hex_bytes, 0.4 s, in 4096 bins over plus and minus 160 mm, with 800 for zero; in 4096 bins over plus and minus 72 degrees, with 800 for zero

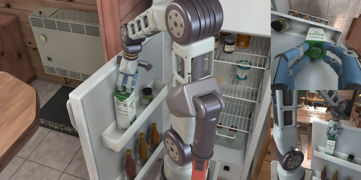R -75 741 957, -15 99 5, -29 1 -96, 32, tips 18 -24 146, 18 24 146, -18 25 147, -18 -25 147. Base. Camera 1852, -3 62 78, 100 6 0

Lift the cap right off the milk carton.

7CD88F8328B47F7C41BEE800800800800800800800800800800800800800800800
